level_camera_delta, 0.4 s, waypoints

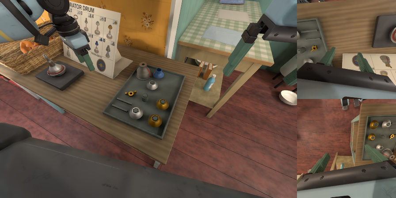R 230 157 179, 0 100 0, -98 0 22, 110. L -256 288 390, 0 100 1, -73 -1 68, 68. Base. Camera 438, 0 81 59, 100 0 0

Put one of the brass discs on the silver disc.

R500500500 L644513448500523500500 B500500500
